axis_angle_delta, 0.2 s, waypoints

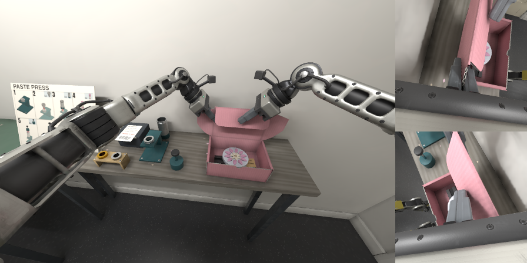R 540 -113 203, 17 60 -78, 96 -27 0, 0. L 581 -21 173, -1 -67 -74, -100 2 -1, 3. Base. Head 6 39. Camera 125 8 473, 77 8 -63, 10 -100 0

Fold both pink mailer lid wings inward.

right position: -0.4 0.0 1.0; rotation: -0.73 0.67 -0.12 0.4; gripper: 0.0
left position: -0.1 0.1 -0.1; rotation: 0.09 0.77 0.64 0.6; gripper: 0.0
base: 0.0 0.0 0.0
